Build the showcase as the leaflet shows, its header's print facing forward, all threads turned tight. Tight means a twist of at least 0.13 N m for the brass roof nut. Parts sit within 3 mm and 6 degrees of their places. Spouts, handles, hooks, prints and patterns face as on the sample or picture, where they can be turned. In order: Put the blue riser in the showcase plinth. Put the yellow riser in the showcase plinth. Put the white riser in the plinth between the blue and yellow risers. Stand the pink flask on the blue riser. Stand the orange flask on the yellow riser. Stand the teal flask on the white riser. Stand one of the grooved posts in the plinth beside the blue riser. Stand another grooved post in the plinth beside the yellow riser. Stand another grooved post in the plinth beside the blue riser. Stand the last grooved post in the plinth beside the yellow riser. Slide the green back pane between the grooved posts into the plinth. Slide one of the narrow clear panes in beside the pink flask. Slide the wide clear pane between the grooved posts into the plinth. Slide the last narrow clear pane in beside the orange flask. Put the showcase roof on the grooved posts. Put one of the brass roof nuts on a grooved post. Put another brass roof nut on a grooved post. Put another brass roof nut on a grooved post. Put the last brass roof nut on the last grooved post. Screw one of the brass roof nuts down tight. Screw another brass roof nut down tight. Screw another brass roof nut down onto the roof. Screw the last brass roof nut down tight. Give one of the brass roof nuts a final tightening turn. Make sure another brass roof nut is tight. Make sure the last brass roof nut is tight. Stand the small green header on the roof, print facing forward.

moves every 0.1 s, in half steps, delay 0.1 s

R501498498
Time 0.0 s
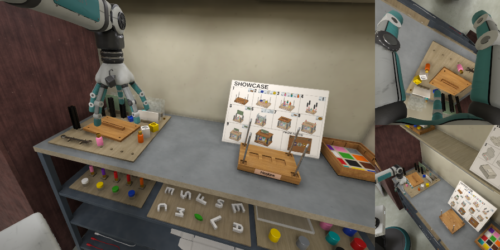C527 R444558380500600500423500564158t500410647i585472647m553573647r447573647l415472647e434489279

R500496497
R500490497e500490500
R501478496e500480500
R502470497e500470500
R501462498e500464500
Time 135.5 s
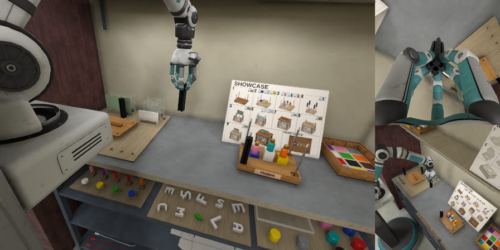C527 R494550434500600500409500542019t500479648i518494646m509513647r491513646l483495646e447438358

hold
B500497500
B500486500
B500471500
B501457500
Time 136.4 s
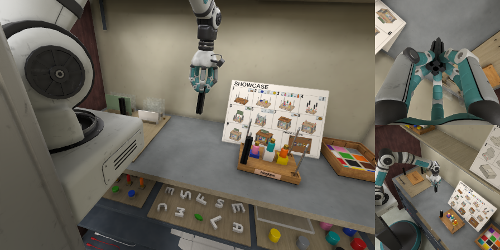C527 R514550429500600500409500542020t500479648i518494646m510513647r491513646l483495646e470438353

B500452500
B500462500
B500476499
B501490500
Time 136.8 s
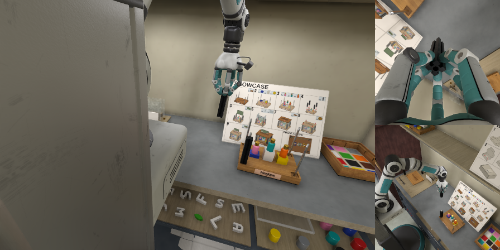C527 R539550423499600500409499542020t500479648i518494646m510513647r490513646l483495646e490438347

hold
hold
hold
hold
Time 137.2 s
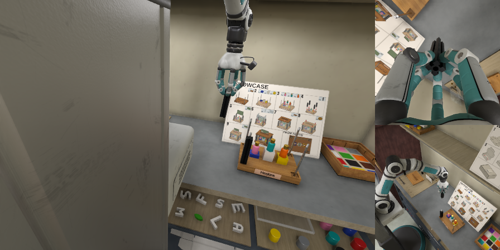C527 R540550423500600500409500542020t500479648i518494646m510513647r490513646l483495646e493438347

hold
hold
hold
hold
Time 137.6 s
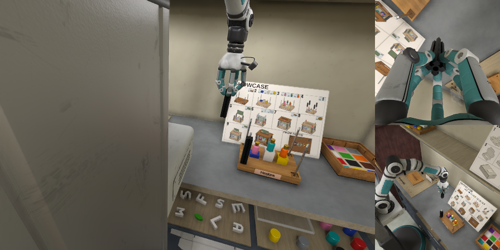C527 R541550423500600500409500542020t500479648i518494646m510513647r490513646l483495646e493438347

R512494494
R528492488
R554486480
R576480473500498497500
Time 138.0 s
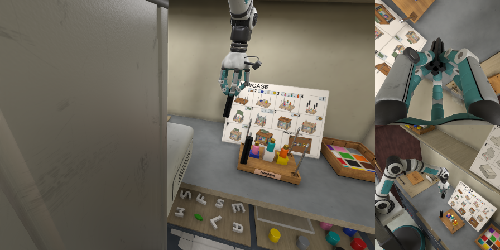C527 R545549421500600500409500542020t500479648i518494646m510513647r490513646l483495646e494438347

R595478467500496497500
R606480465
R613486466500498497500
R615490467
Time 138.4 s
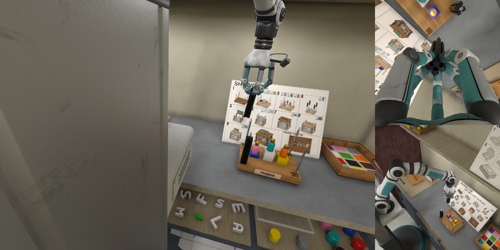C527 R566545415501600500408501540020t500479648i518494646m510513647r490513646l483495646e501441346

R614496471500498497500
R615498477501496496500
R616500479
R613500480500498497500
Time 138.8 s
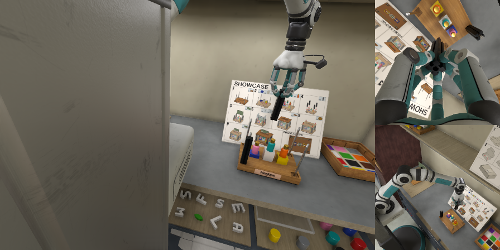C527 R592545410502600500408502538020t500479648i518494646m510513647r490513646l483495646e514449347

R604502481500498497500
R588504484
R556508491500500497500
R525510496
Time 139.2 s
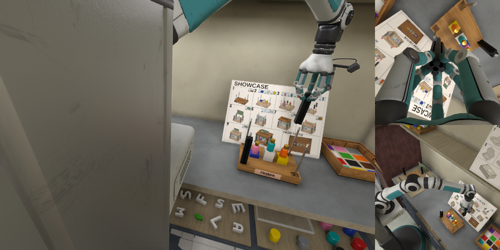C527 R613546406503600499407503537020t500479648i518494646m510513647r490513646l483495646e528462349

R507504497
hold
R497496498501500498500i482500490m499490496r501489495l520498489
hold
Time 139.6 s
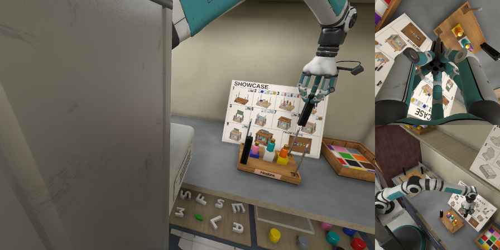C527 R615548406504600499407504537020t500479648i518494646m510513647r490513646l483495646e530466350

hold
hold
hold
R496496499
hold
R496496499
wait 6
R495504497501498498500
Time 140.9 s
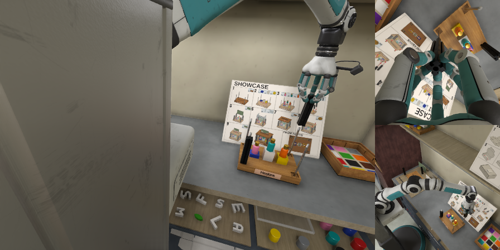C527 R615547406504600500407504537020t500479648i518494646m510513647r490513646l483495646e530465350

R495512497501496498500
R497512498
R497510498
R497512498
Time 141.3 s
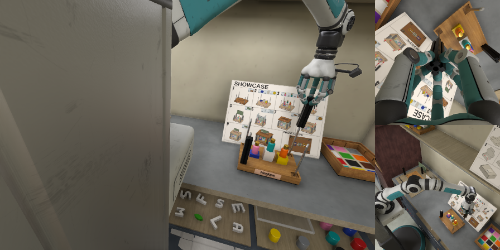C527 R615549406505600500407504536020t500479648i518494646m510513647r490513646l483495646e530465350

R497514498
R498516499
R498516499
R497510498
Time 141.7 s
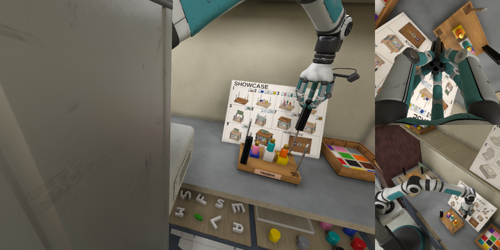C527 R615553406505600500407504536020t500479648i518494646m510513647r490513646l483495646e530466350

hold
hold
R498510499
R498528499
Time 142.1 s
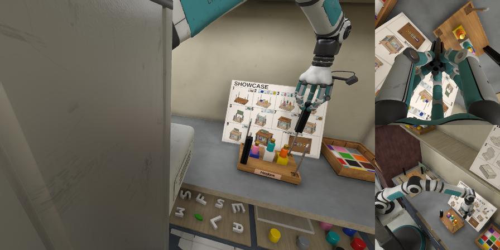C527 R615555406505600500407504536020t500479648i518494646m510513647r490513646l483495646e530466350

R496554499
R496574499
R498584499
R498582499
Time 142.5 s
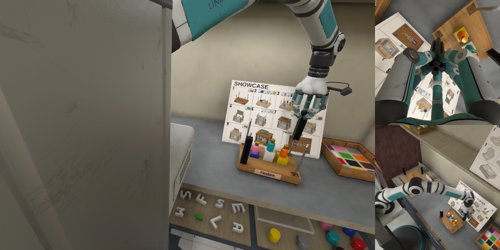C527 R615567406505600500407504536020t500479648i518494646m510513647r490513646l483495646e532470352

R497570498500498497500
R497556498
R496534499
R497518498
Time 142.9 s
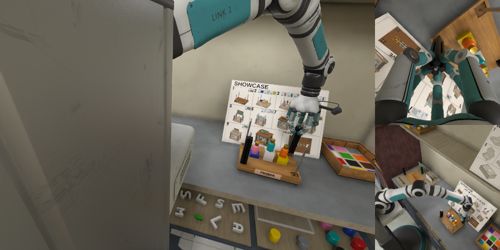C527 R615583406505600500406505535020t500479648i518494646m510513647r490513646l483495646e535477354

R498508499
R498506499m498489495r502490496
R498502499
hold
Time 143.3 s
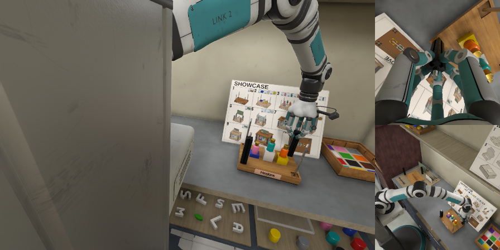C527 R615586406506600500406505535020t500479648i518494646m510513647r490513646l483495646e536479354

R497498498
hold
Rt500515492i487501493m498492496r502492496l515501492
Rt500505498i495500498m499497499r500497499l505500498
Rt500499500i500499500m501500500r499500500l500499500
Ri500499500m501500500r499500500l499499500
Ri501500500m501501500r499501500
Rt500500499l500499500
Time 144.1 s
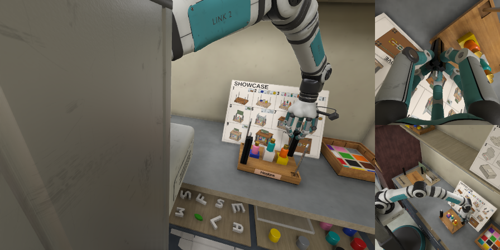C527 R615587406506600500406505535023t500477648i519494646m510514647r490515647l482495647e536479354

Rt500498499i502499499m502503499r497503499l498499499
Rt500494499i507497500m505507500r495506500l493497500
Rt500495498m505506499l492497499
Rt500499499i505498501m503504500l495498500
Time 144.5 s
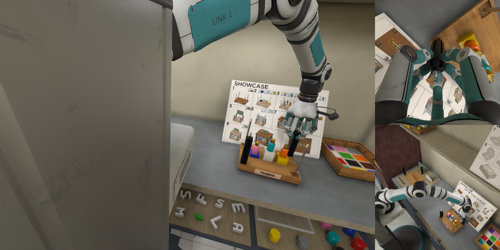C527 R615587406506600500406505535029t500474647i522493646m512517647r488517646l479494646e536479354

Ri501500500l499499500
Rt500502500i499500500
hold
Rt500501500
hold
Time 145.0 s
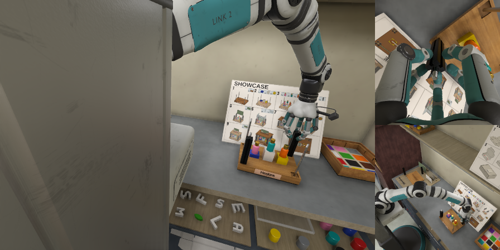C527 R615587406506600500406505535036t500474646i525492646m515521647r485521647l475492646e536479354

R498494499
R498482499
R496466499
R483442500
R465424504502500501500
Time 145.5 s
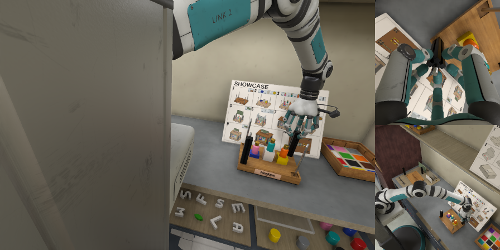C527 R615584406506600500406505535036t500474646i525492646m515521647r485521647l475492646e535477354

R430428512500500503500
R398446518
R380462523499498502500
R378472523500498503500
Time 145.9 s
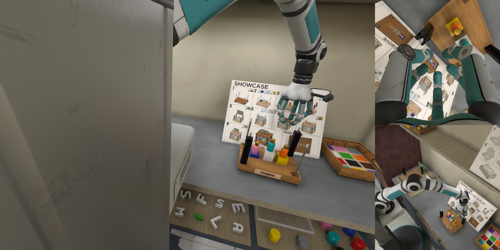C527 R601570409505600500406504535036t500474646i525492646m515521647r485521647l475492646e525462352

R376478522
R377482520500498503500
R377484520500498503500
R379484521
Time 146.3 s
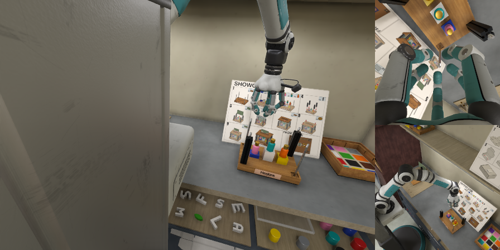C527 R574565414504600500406504533036t500474646i525492646m515521647r485521647l475492646e511449351

R378484523500498503500
R376486522501498506500
R377488520
R378490519
